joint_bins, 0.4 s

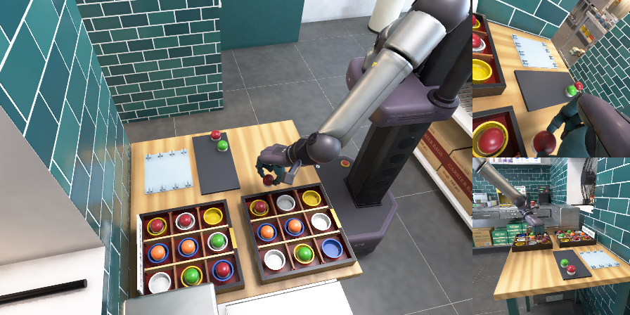R joints -64 50 -25 90 -28 48 113, 497 289 92, 3 -3 -100, 71 -70 4, 16, tips 15 23 124, 15 66 126, 6 43 71, -9 40 63, -21 39 57. Torso joints 680. Base. Camera 659 815 831, -8 -64 -77, -99 13 0

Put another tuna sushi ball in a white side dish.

112 136 133 123 130 133 137 3 128 128 128 128 128 128 128 128 128 128 128 128 128 128 128 128 128 128 128
